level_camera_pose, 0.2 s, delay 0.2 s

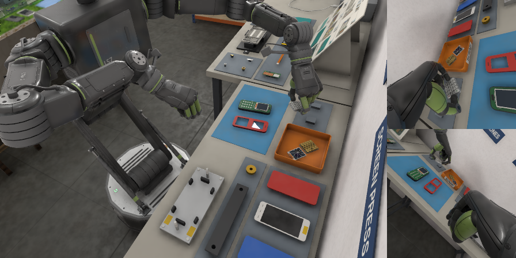R -58 562 578, 17 98 -4, 95 -18 -25, 0, tips 21 44 81, 17 48 124, 6 44 75, -10 40 66, -23 39 60. L 274 610 633, 1 100 -1, -17 1 99, 24, tips 17 -20 107, 17 -73 107, 6 -44 64, -10 -42 56, -22 -41 51. Base. Camera 655, -7 73 68, 100 9 0
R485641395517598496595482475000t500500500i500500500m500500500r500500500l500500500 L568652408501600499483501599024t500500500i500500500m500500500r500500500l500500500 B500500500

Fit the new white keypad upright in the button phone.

R485641394 L558652413501600500538500593009t500496498i501505498
